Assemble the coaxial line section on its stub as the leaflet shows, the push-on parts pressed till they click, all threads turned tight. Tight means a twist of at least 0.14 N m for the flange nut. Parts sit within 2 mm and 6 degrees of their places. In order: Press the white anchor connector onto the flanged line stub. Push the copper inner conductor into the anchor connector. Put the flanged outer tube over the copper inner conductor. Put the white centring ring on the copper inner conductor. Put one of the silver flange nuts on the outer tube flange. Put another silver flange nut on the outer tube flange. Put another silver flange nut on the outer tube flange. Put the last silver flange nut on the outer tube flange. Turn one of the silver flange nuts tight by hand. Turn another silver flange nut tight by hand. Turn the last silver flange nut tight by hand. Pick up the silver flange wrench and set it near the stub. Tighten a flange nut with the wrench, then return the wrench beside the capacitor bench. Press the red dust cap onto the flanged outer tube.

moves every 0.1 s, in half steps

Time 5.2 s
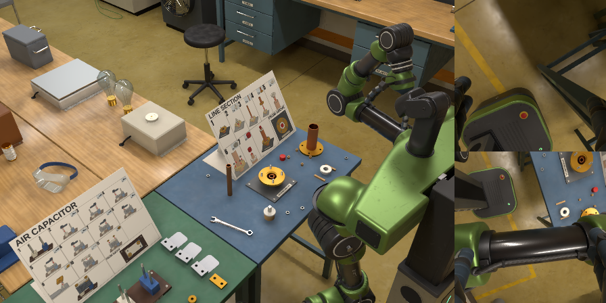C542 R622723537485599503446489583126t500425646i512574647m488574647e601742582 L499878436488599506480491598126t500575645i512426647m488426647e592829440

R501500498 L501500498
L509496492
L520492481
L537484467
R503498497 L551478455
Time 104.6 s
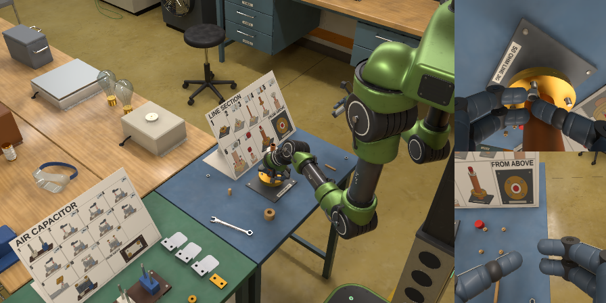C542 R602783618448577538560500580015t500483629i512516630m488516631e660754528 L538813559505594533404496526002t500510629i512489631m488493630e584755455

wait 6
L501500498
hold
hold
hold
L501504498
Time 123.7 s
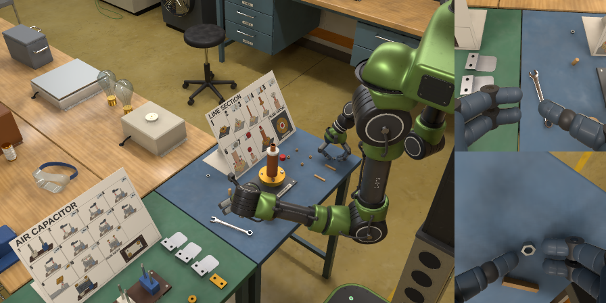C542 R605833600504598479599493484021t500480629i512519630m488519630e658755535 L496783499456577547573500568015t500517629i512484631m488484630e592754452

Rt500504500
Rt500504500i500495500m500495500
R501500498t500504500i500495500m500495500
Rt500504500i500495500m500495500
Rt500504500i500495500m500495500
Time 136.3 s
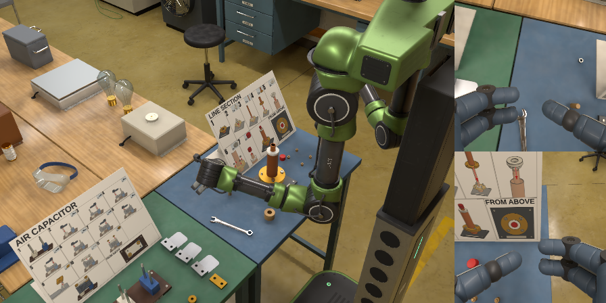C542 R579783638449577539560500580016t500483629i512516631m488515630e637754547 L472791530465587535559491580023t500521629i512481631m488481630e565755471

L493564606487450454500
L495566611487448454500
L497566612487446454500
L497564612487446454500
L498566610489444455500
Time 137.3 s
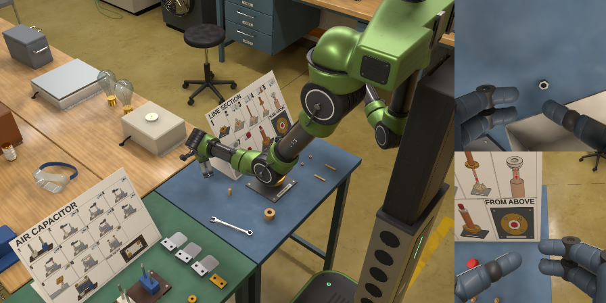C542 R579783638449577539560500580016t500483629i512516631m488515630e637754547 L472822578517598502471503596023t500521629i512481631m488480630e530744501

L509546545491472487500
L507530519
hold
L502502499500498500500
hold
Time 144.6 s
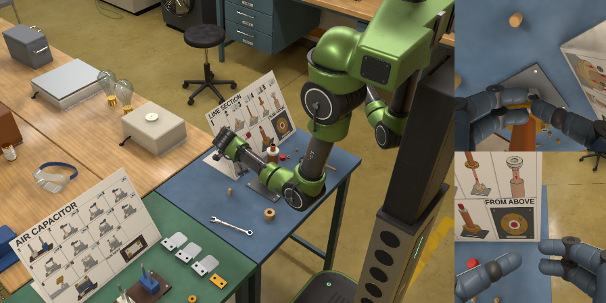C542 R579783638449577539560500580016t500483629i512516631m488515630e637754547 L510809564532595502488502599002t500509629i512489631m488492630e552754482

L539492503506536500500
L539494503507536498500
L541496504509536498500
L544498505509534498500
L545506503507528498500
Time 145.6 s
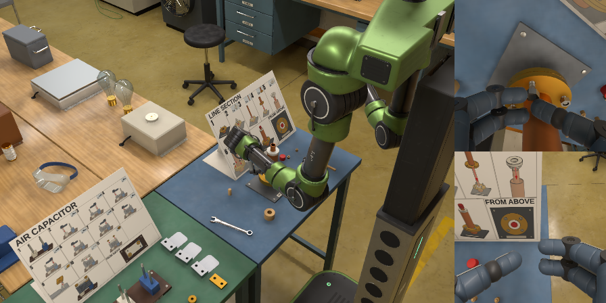C542 R579783638449577539560500580016t500483629i512516631m488515630e637754547 L526812566533594497526494596002t500509629i512489631m488492630e554754482

L515510498
hold
hold
hold
L501502498
L501506496
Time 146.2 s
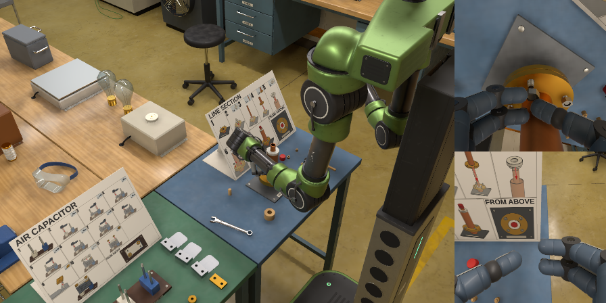C542 R579783638449577539560500580016t500483629i512516631m488515630e637754547 L528813566533594497526494596002t500509629i512489631m488492630e555754481

L501510496
L501510496
L502510499
L502508499
L501508498
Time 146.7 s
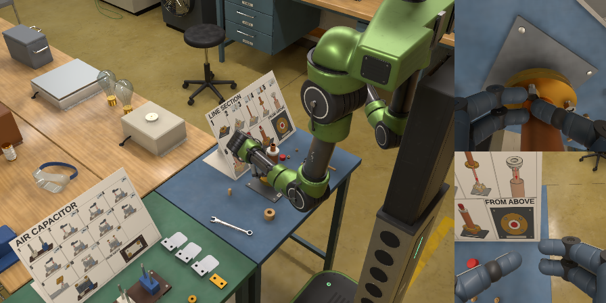C542 R579783638449577539560500580016t500483629i512516631m488515630e637754547 L528816566533594497526494596002t500509629i512489631m488492630e555754481

L501508498
hold
hold
hold
R492504485493504496500t500491500i500508500m500509500 Lt500499500i500501500
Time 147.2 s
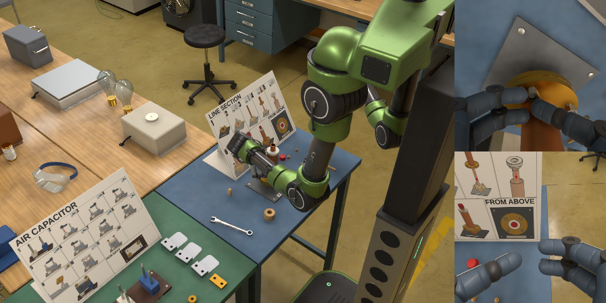C542 R579783638449577539560500580016t500483629i512517631m488516630e637754547 L528817566533594497526494596002t500509629i512488631m488492630e555754481

R482512471486510492500t500483502i500517502m500518502 L499498498t500499500i500501500
R467522450475518486500t500476513i500524513m500524513 L490490497t500502500i500498500m500498500
R457530435466524481500t500477515i500526515m500526515 L480480496t500501500i500499500m500499500
R449536422458528479500t500473512i500526512m500526512 L470468495t500501499i500498500m500498500
R444538416455532476500t500473505i500526505m500527505 L465464491500498500500t500505499i500495499m500494500
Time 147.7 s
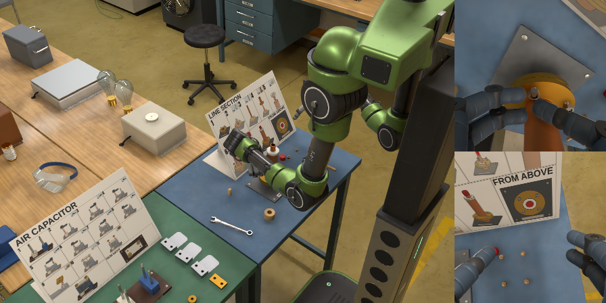C542 R571790625465590526573509568088t500447645i512553647m488552646e639754545 L524813566533594497526494596005t500511629i512487632m488491630e554754482

R441540413453532475500t500475502i500524501m500525501 L465466477498488501500t500514500i500487499m500486500
R441540411453534475500m500516500 L469474457495478503500t500521500i500480501m500483500
R442542409455534476500t500491499i500509499m500509499 L478482443493472504500t500525512i500475513m500474512
R444542408458534475500m500503500 L487492440493470504500t500527516i500474515m500476515
R444542410456536474500 L501508454493478502500t500526513i500474511m500470513
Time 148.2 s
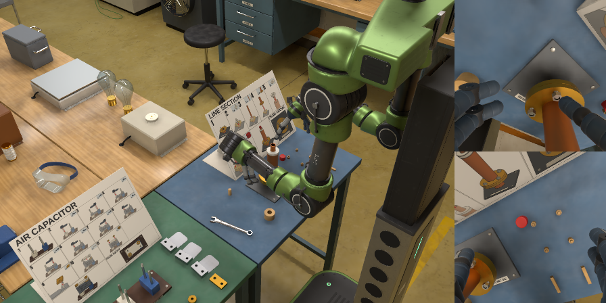C542 R558800604489599498590511542126t500425645i512574646m488574646e640754549 L519809556531595499508498600070t500545642i512455644m488459643e557754476

R445542412456538472500 L513520472496486501500t500526506i500474504m500475506
R450544416456538472500 L512518487498494501500t500526501i500476501m500471502
R456544424462536474500
R472540439472526481500 Lt500510500i500492500
R487532454485516489500
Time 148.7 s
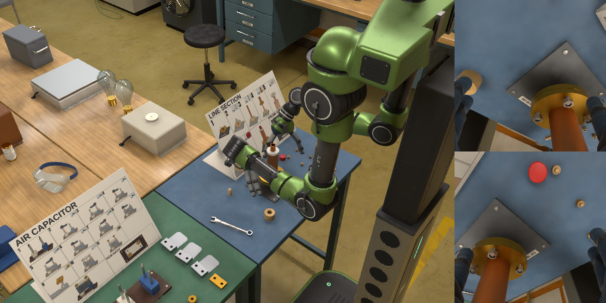C542 R548810587505596471599500515126t500425645i512574646m488574647e634755555 L520811554531595499504500600126t500575645i512426646m488426646e561755473

R495520474
hold
R501502496499500502500
R502500499 L502500501
hold
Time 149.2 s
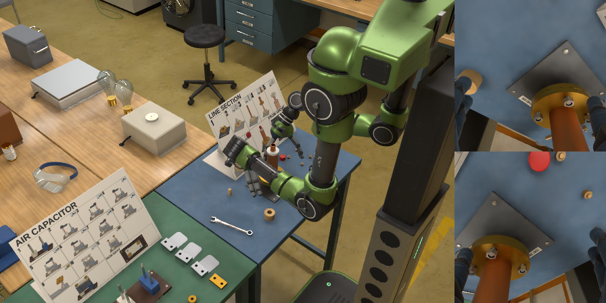C542 R548812585505595469599500513126t500425645i512574646m488574647e634755555 L520811554531595499504500600126t500575646i512426647m488426646e561755473

L502500501
R504504495 L507506498
R505512489 L513514500
R505518483 L515520498
R506518481 L513520498
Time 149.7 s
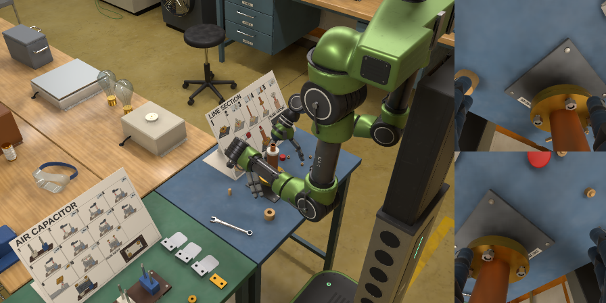C542 R549814583504595469599500513126t500425645i512574646m488574647e635755554 L522814554531595499504500600126t500575646i512426647m488426646e561755473

R508512473 L498512485
R514506467 L482506471
R522502477 L483500459
R528502496 L497500455
R522502509 L514500469
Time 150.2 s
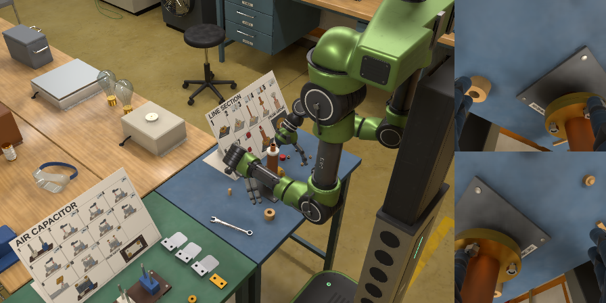C542 R552815579504595469599500513126t500420643i512574646m488574647e639755551 L520815547531595499504500600126t500575646i512426647m488426646e563755470

R514502515t500504502 L521502487
R509502517t500507504 L517500507
R509502519t500509505 L510500516
R514500517t500512505 L509500517
R519500512t500513506 L512500516
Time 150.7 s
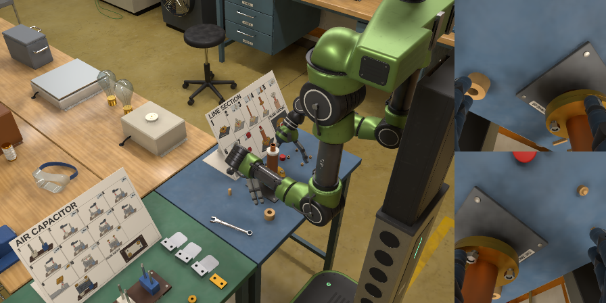C542 R553815582504595469599500513126t500419643i512574646m488574647e639755552 L522816548531595500503499600126t500572647i512426647m488426646e564754469

R523500507t500514506 L517500513t500503498
R525502501t500514506 L522500511t500504497
R524500505t500514505 L526500504t500505497
R515498511 L527500500
R495498511 L524498509t500499501
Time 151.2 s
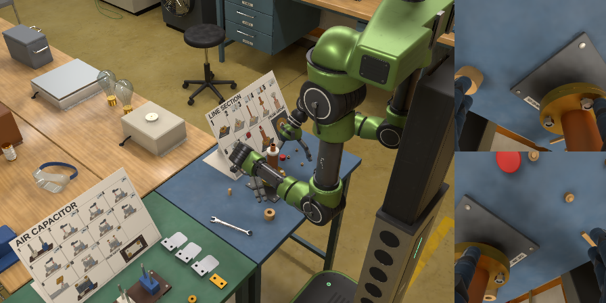C542 R557815585504595469599500513124t500433648i512574646m488574647e640754551 L525816550531595499503500600126t500580642i512426647m488426646e565755469

R469498505t500498499 L517498520t500496502
R457498489t500493497 L495498524t500495503
R459498475t500492497 L470498516
R478500462t500494498 L460498494
R500500458t500496499 L464498472
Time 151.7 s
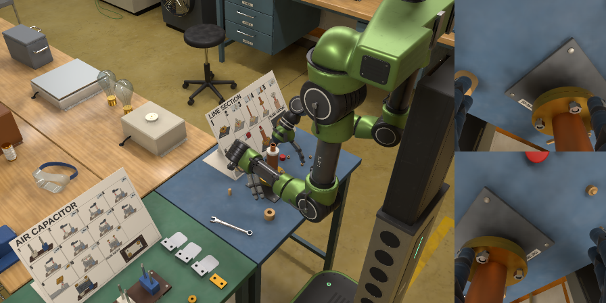C542 R549815581505595469599499513126t500426645i512574646m488574647e636755553 L521815553531595499504500600126t500575645i512426647m488426646e562755472

R521500473 L482498457
R531500493t500499500 L499498454
R524500509 L513500471
R512502516t500503501 L522502490
R507502519t500507503 L517502507
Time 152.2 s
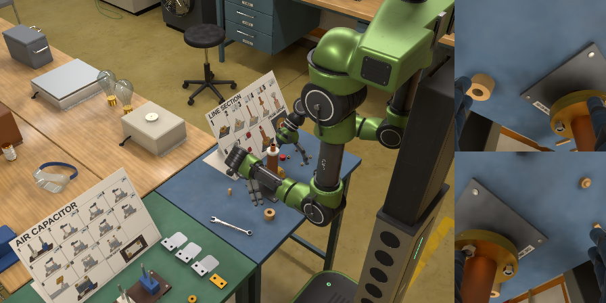C542 R553815580504595469599500514126t500417642i512574646m488574647e639754551 L521815546531595499503500600126t500575646i512426647m488426646e565755469

R509502519t500510504 L510500516
R514502517t500511505 L509500517
R519502512t500512505 L512500516
R524502505t500513506 L517500513
R525500501t500514506 L522500509t500504498
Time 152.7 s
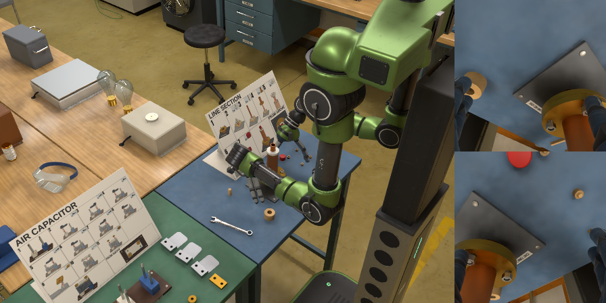C542 R554815583503595470599500512126t500422644i512574646m488574647e639754551 L522816550531595500502500600126t500573646i512426647m488426646e564755469

R523500507t500514506 L526500504t500505498
R515498511 L529500500
R495498511 L524498509
R471498506t500496498 L517498520t500496502
R457500489t500493497 L495498524t500495502
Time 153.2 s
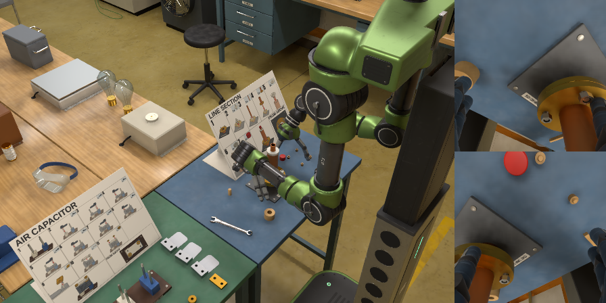C542 R554815585504595469599500513126t500431648i512574646m488574647e638755552 L527815552531595499504500600126t500578645i512426647m488426646e564755469

R460500473t500493497 L470498516
R478500462 L460498494
R500498458t500497499 L464498472
R520500475 L482498457
R531500493 L499498454
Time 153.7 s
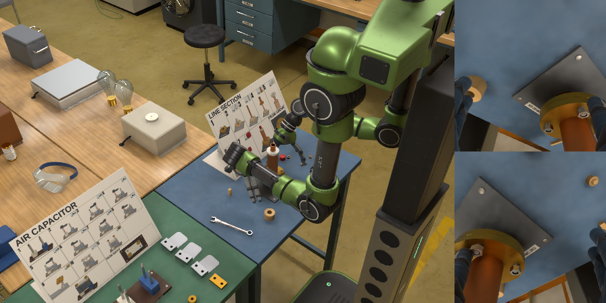C542 R551815579504595469599500513126t500423645i512574646m488574647e639755552 L520815549531595499504500600126t500575645i512426647m488426646e562755471

R524500509 L514500469
R512502514t500504502 L522502490
R507502519t500507503 L517502507
R509502519t500510504 L510502516
R513502519t500511505 L511502518
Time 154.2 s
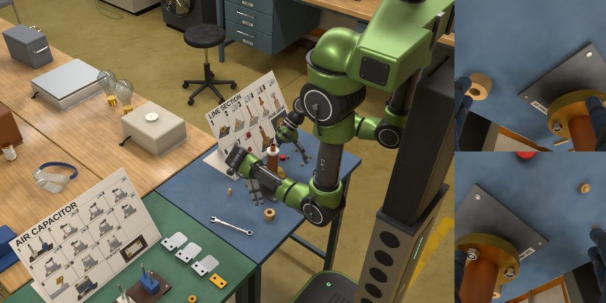C542 R552815581504595469599500514126t500418642i512574646m488574647e639755552 L522816547531595500503500600126t500574646i512426647m488426646e565754469

R519502512t500512505 L514500517
R524502505t500513506 L517498513
R525502501t500514506 L520500508t500504499
R523502507t500514506 L526500504
R517502512t500513505 L527500500
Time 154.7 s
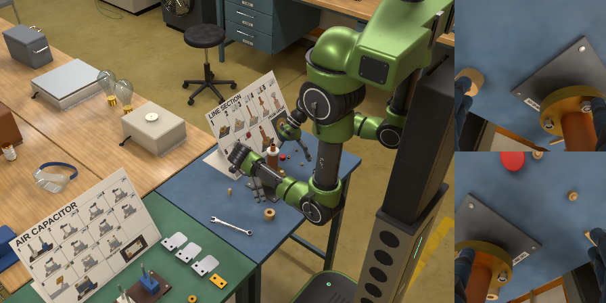C542 R556815584503595469599500512126t500429647i512574646m488574647e640754550 L524816550531595500502500600126t500580644i512426647m488426646e564755469

R494500513 L524498509
R469498507t500497499 L517498520t500495502
R457498489t500492497 L495498524t500494502
R459500475t500492497 L474498517
R474500475t500495498 L472498508t500499500
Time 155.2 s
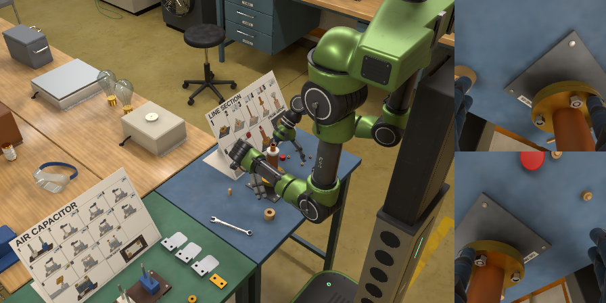C542 R550815583505595469599499513126t500427646i512574646m488574647e636755554 L524815554531595499504500600126t500574646i512426647m488426646e562755471

Rt500497499
Rt500498499 Lt500501500
hold
R502498499
hold
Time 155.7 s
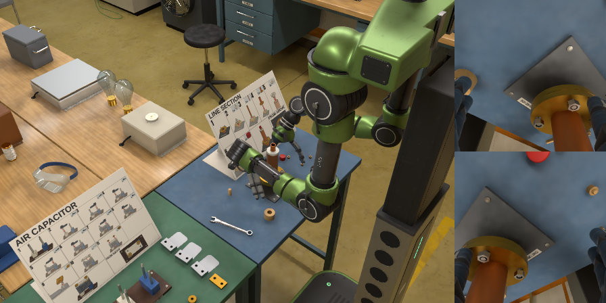C542 R549815582504595469599500513126t500424645i512574646m488574647e636755554 L523815554531595499504500600126t500575645i512426647m488426646e561755472

Rt500501500
hold
hold
R507498483 L490498484
R513500471 L480498471
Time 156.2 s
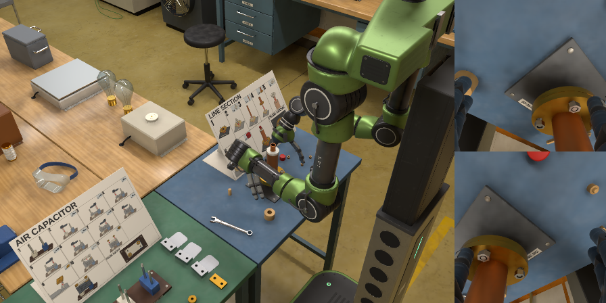C542 R549815581504595469599500513126t500425645i512574646m488574647e636755553 L522815553531595499504500600126t500575646i512426647m488426646e561755472

R523500478 L482500457
R529502494 L495500455
R522502509 L511500470
R512502514t500504502 L522502490
R509502517t500507504 L517502505
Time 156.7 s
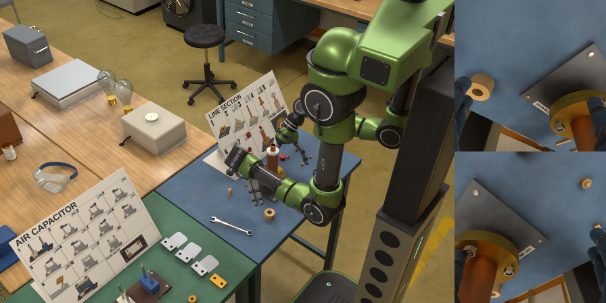C542 R553815580504595469599500514126t500418642i512574646m488574647e639754551 L522816546531595499504500600126t500576645i512426647m488426646e565755469

R509500519t500509505 L510500514
R514500517t500511505 L510500516
R519502512t500513506 L514500517
R523502507t500513506 L517500513
R524502503t500514506 L522500511t500504498
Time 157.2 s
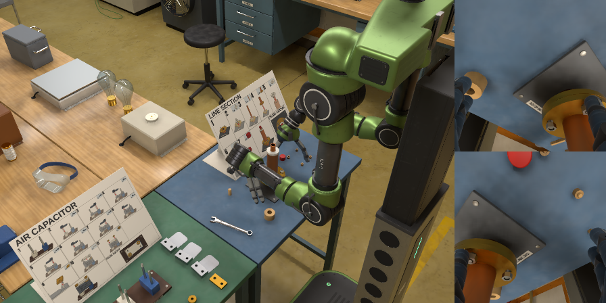C542 R554815584503595470599501512126t500422644i512574646m488574647e639754551 L522816549531595500502500600126t500574646i512426647m488426646e564755469

R523502507t500514505 L525500506
R515500511t500511504 L529500502t500502499
R495500511 L524498509t500498501
R469498505t500496498 L517498520t500496502
R457498489t500492497 L496498522t500495502
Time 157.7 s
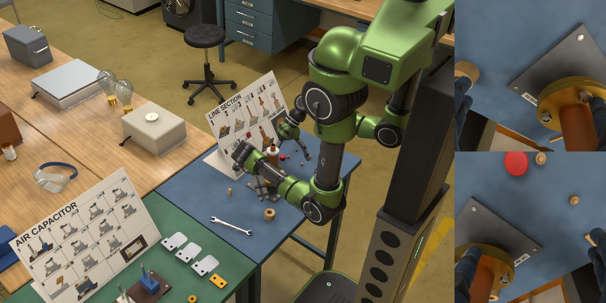C542 R554815585504595469599500513126t500432648i512574646m488574647e638755552 L527815552531595499504500600126t500577645i512426647m488426646e564755469

R460498473t500492497 L473498515
R478500462t500495498 L460498494
R500500458 L464498474
R523500473t500498499 L479498458t500501500
R531500493 L499498454
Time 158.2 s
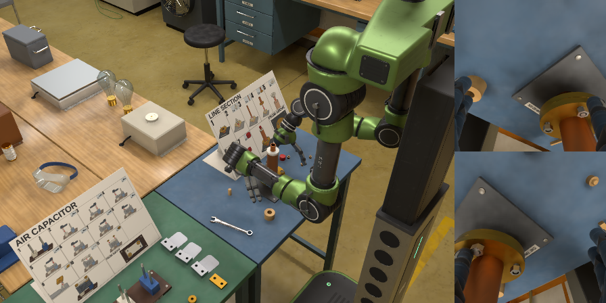C542 R551815579504595469599500513126t500423645i512574646m488574647e638755552 L520815549531595499504500600126t500575645i512426647m488426646e562755471

R524502509 L514500469
R512502516t500503501 L522502490
R507502519t500507503 L515502507
R507502519t500509504 L510502514
R514502517t500511505 L509500517t500499500
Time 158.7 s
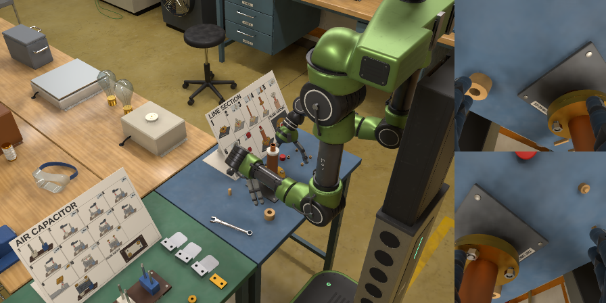C542 R553815582504595469599500514126t500418642i512574646m488574647e639755552 L522816547531595499503500600126t500574646i512426647m488426646e565754469

R519502512t500512505 L514500517
R523502507t500513506 L519500514
R524502503t500514506 L522500509t500504498
R523502507t500513506 L526500504t500505498
R515502513t500512505 L529500502t500504499
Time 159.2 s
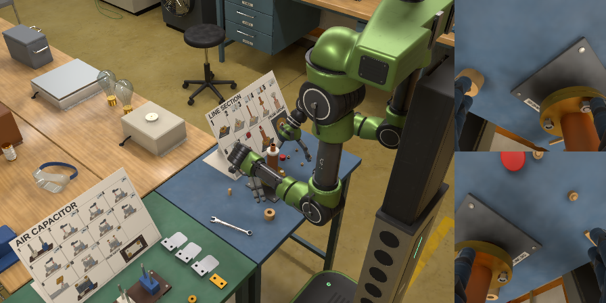C542 R556815584503595469599500512126t500429647i512574646m488574647e640754550 L524816550531595500502500600126t500579643i512426647m488426646e564755469

R494500513 L526498510
R471496506t500497499 L519498520t500496502
R460498488t500492497 L496498522t500495502
R460500473 L472498517
R476500461 L460498494
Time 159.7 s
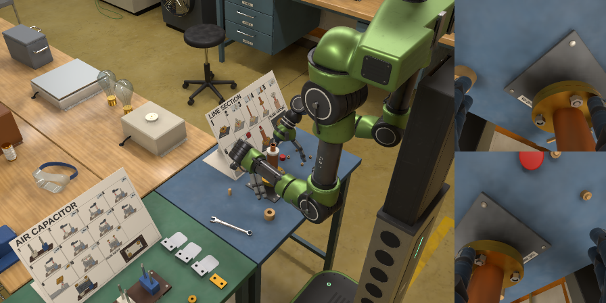C542 R550815583505595469599499513126t500426646i512574646m488574647e636755554 L524815554531595499504500600126t500575645i512426647m488426646e562755471

R498498458t500498498 L464498474
R523500473t500498499 L479498458
R533502493 L497498453
R524502509 L514500469
R512502514t500503501 L522502490
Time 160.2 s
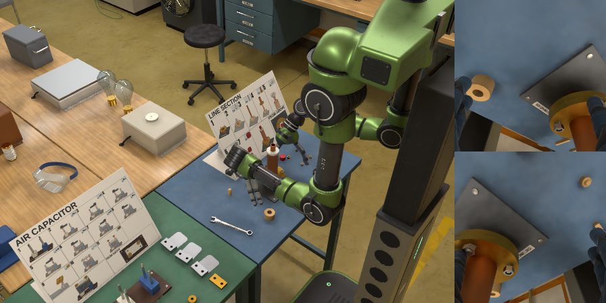C542 R553815579504595469599500514126t500418642i512574646m488574647e640754551 L521815546531595499504500600126t500575645i512426647m488426646e564755469

R505502518t500507503 L517502507
R506502521t500510504 L510502516
R513500519t500511505 L510502516
R519502512t500512505 L514500517
R524502505t500512505 L519498514t500503499
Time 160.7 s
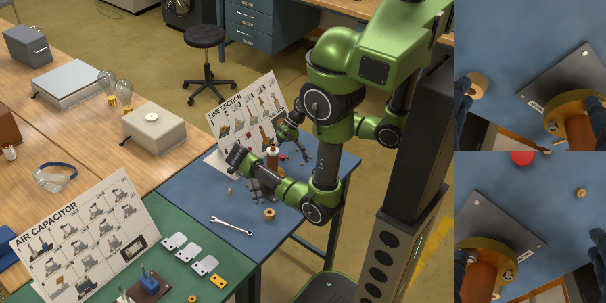C542 R553815583503595469599501513126t500420643i512574646m488574647e639755551 L522816549531595500503500600126t500573646i512426647m488426646e564755469

R525502501t500513505 L522500511
R523502507t500513505 L526500504t500503499
R515500513t500511505 L527500500
R492498512 L522498509
R469498505t500496499 L515498519t500496502
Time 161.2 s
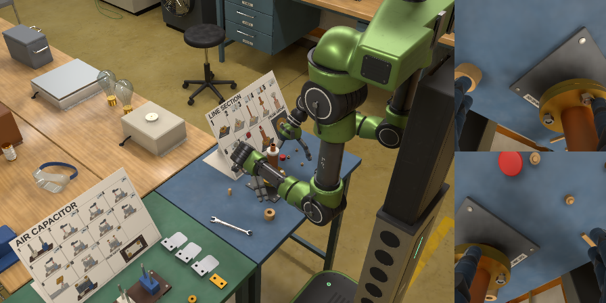C542 R556815585504595469599500513124t500433649i512574646m488574647e639755551 L527815551531595499503500600126t500578644i512426647m488426646e565755468

R457500489t500493497 L494498521t500495502
R459500475t500493497 L474498517
R473498477t500496498 L474498509t500499500
R490498484t500497499
hold
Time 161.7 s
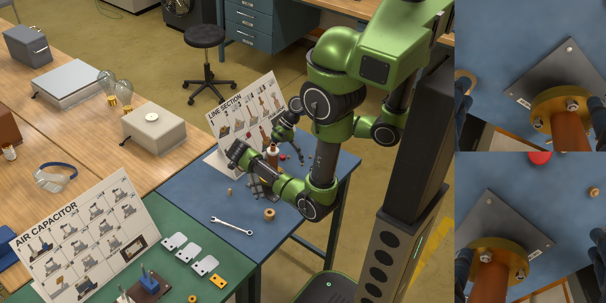C542 R549815582505595469599499513126t500425645i512574646m488574647e636755554 L523815554531595499504500600126t500575645i512426647m488426646e561755472

hold
hold
Rt500501500
hold
hold
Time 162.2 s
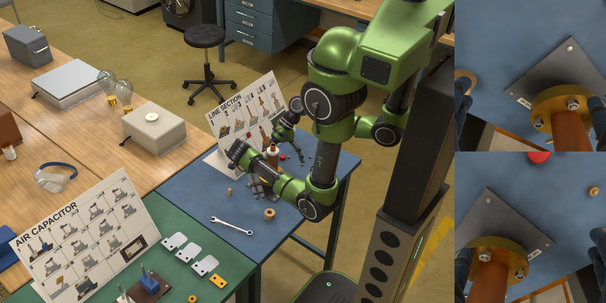C542 R549815582504595469599500513126t500425645i512574646m488574647e636755554 L523815554531595499504500600126t500575645i512426647m488426646e561755472

hold
R507498483 L490498484
R513500471 L478498470
R523500478 L482500457
R530502497 L495500455
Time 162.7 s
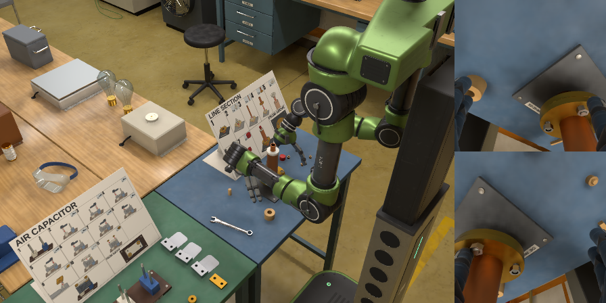C542 R551815579504595469599500513126t500424645i512574646m488574647e638755552 L520815549531595499504500600126t500575645i512426647m488426646e562755471

R522502509 L511500470
R512502514 L522502490
R507502517t500507503 L517502505
R509502519t500509504 L510500514
R514502517t500510505 L512502516t500501500
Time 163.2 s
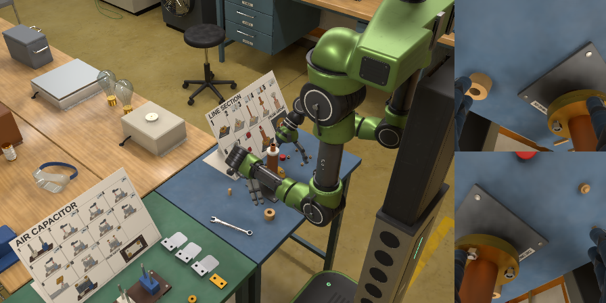C542 R553815582504595469599500514126t500419642i512574646m488574647e639755552 L522816547531595500503500600126t500574645i512426647m488426646e565754469

R519502512t500511505 L514500517
R523502507t500512505 L517500513
R524502503t500513505 L522500509
R521502506t500512505 L526500504t500502499
R513500512t500508504 L527498500
